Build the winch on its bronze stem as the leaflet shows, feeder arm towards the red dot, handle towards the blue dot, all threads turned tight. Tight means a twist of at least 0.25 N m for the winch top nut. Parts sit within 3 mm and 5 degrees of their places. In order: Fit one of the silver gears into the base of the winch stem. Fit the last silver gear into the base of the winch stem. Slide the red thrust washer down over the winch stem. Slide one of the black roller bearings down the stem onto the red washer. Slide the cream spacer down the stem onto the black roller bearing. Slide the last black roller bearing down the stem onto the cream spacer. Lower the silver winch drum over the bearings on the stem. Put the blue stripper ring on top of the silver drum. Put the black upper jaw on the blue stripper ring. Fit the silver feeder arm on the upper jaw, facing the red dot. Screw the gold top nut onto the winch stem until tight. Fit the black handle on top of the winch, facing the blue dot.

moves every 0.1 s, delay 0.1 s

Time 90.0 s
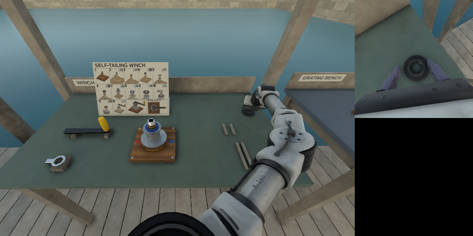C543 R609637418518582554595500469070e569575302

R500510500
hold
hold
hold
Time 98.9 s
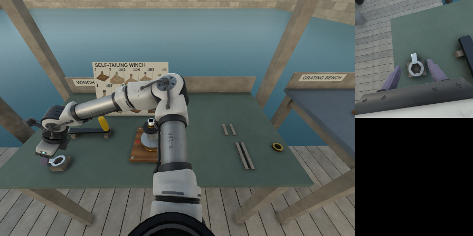C543 R373625329443582498496500600068e495555333

hold
R500500500500501500500
hold
hold
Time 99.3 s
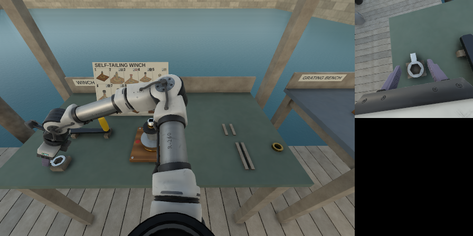C543 R373627329443582498497500600068e494556333

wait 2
R501506499
R501512499500501500500
R501517499500502500500
R500517499
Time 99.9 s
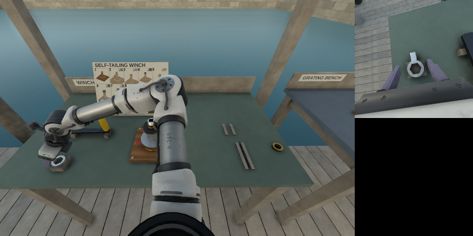C543 R373629329443582499498500600068e494556333

R500514500
R500510501
R500505501
hold
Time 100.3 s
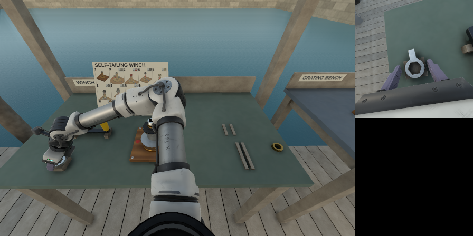C543 R373634328443582499499500600068e493558334

hold
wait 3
R501499499
hold
hold
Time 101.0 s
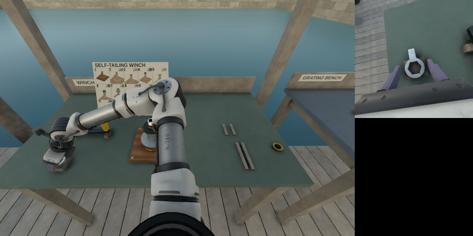C543 R374635328443582499499500600068e493558334

hold
R500500501500500500460
R500500501500500500460
R500500500500500500460
hold
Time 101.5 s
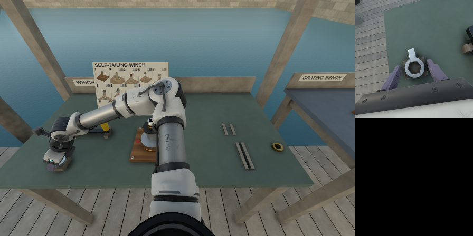C543 R374635328443582499499500600068e493558334

hold
R500500500500500500460
R500500500500500500490
R500500500500500500490
R500499500500500500490
R500493500
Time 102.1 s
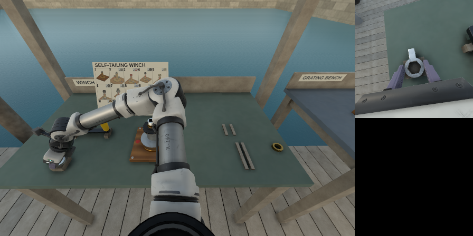C543 R374635328443582499499500600049e493558334

R500483500
R501466500
R506452502
R521448506e529482495
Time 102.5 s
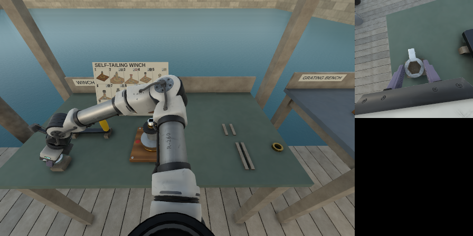C543 R374628328443582499499500600049e494555333

R538453511e546496497
R551463515
R558471517
R561477518
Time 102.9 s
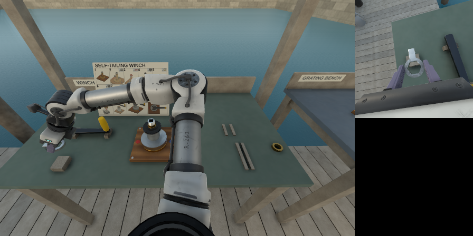C543 R387609332443582500499500600049e510551331

R562480518
R563484518
R564486518
R564488519
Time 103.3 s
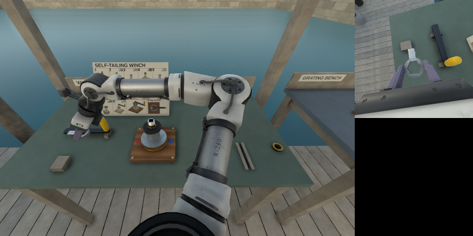C543 R412601340443582500499500600049e534552324

R564489519
R565491519500500500500
R565492519
R565495520
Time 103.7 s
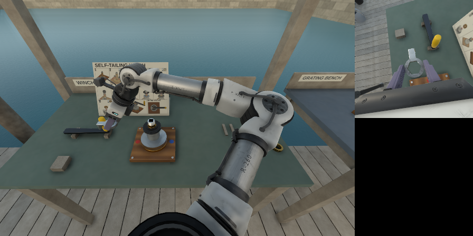C543 R438596347443582500499500600049e555558313

R563498519
R556503517
R546507514
R530510509
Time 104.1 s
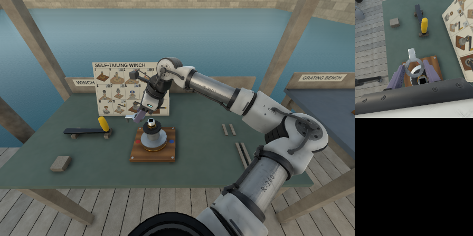C543 R460595354443582500499500600049e568565302

R516511505
R505507502
hold
hold
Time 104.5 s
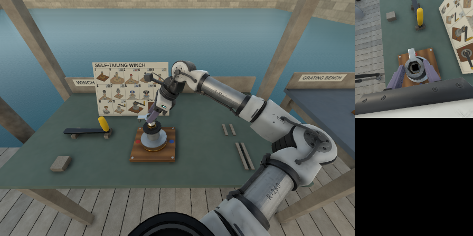C543 R471598357443582500499500600049e571569298

R500500500
R500501500
R500503500500498500500
R499505500500497500500
R499506500
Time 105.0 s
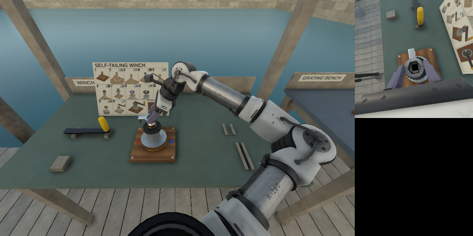C543 R471599357443582499498500600049e571569299

R500507500
R500508500
R500509500
R500509500
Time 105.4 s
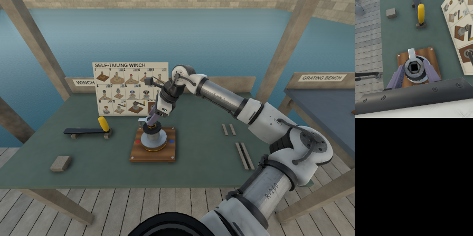C543 R471603357443582498497500600049e571571299

R500508500
R500508500
R500508500
R500507500
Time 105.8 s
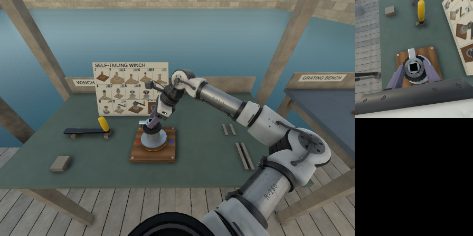C543 R471606357443582498497500600049e571572299

R500506500
R500504500
hold
hold
R501501500500500500515
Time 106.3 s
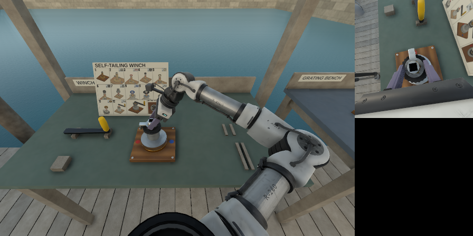C543 R471608357443582498497500600049e571574299

R501500500
hold
hold
hold
hold
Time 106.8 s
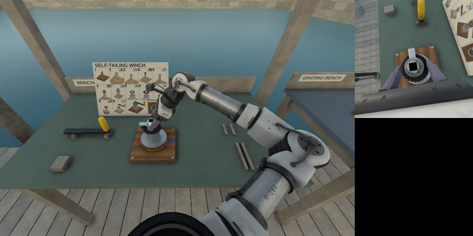C543 R471608357443582498497500600064e571574299

R500499500
R500498500
R505494501
R514490503
R531487507500503498500
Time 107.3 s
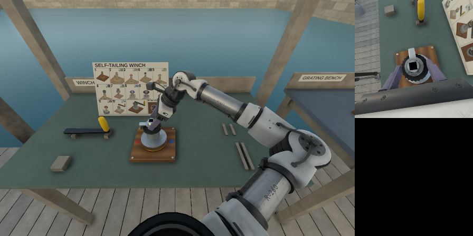C543 R472606357443582498497500600064e571573299

R547486512500506496500
R560490515500509494500
R566495515500510493500e513486474
R569499514499510493500
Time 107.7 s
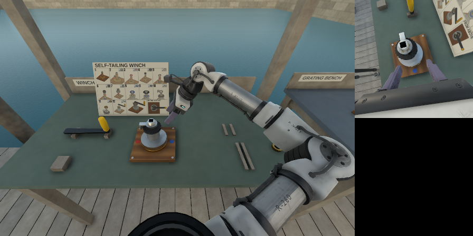C543 R492602362448585503506500600064e576570291

R570501513499510493500
R571504511499510493500
R571506509499510492500
R571508506498509493500
